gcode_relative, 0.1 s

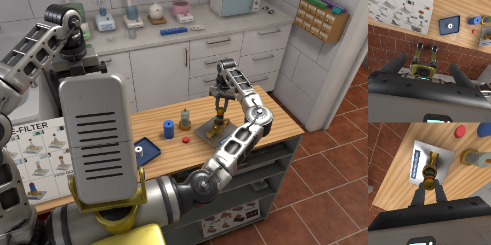R 474 -509 153, 0 0 -100, 62 79 0, 24. L 341 13 464, 0 0 -100, 0 -100 0, 110. Base. Camera -332 -29 931, 68 -26 -68, -35 -94 1

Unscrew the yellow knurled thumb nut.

T1 G91 G1 X0.0 Y0.0 Z0.0 A0.0 B0.0 C-11.7 S35.7
